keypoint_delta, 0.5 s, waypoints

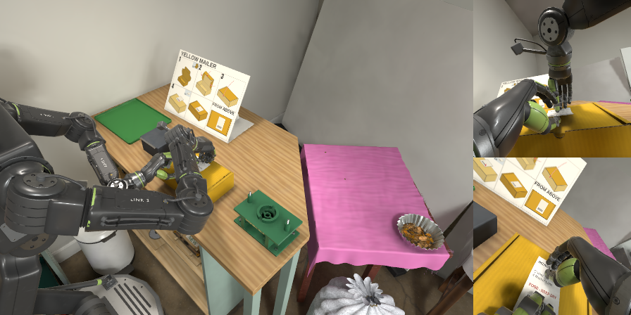R -139 793 881, -7 99 10, 64 -3 77, 5, tips 14 35 124, 21 57 125, 4 54 124, -12 58 121, -28 60 109. L -196 776 816, 81 49 34, -20 76 -61, 23, tips 13 -26 124, 24 -64 125, 6 -64 126, -10 -40 62, -22 -40 56. Base. Camera 883, 0 67 75, 100 0 0

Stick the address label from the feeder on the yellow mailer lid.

R502510499494500495500500502t501503500i500500500m499511505r500500500l500500500 L471492477501496500500504495t504500500i499501500m500500500r500500504l501501503 B500500500
